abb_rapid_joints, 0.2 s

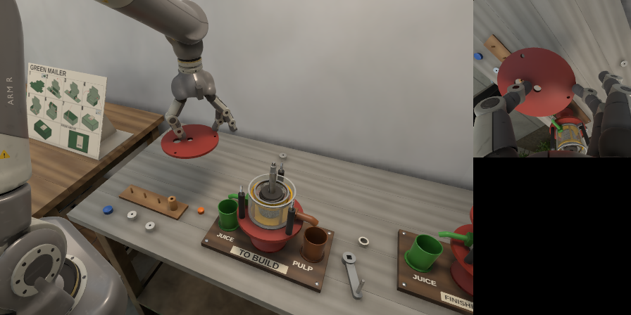R joints -21 17 -7 103 -17 70 20, 558 130 226, 1 0 -100, 89 -46 0, 78, tips 0 -52 176, 30 95 176, 0 50 178, -30 95 176. Torso joints 703. Base. Camera 98 -404 658, 60 51 -61, 63 -77 -3
MoveAbsJ [-20.7,17.4,-7.4,102.9,-16.5,69.9,20.2], vmax, fine, tool0;
g_MoveTo 78.3;
Set_thumb [0.0,-51.5,176.3];
Set_index [30.3,94.8,175.9];
Set_middle [0.0,50.0,178.1];
Set_ring [-30.3,95.5,175.7];
Set_torso [703.5];
Set_base [0.0,0.0,0.0];

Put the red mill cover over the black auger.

MoveAbsJ [-15.6,13.1,-7.6,101.8,-20.0,77.2,2.4], vmax, fine, tool0;
g_MoveTo 62.8;
Set_thumb [0.0,-27.0,171.6];
Set_index [30.3,95.7,175.7];
Set_middle [0.0,13.5,170.0];
Set_ring [-30.3,95.1,175.8];
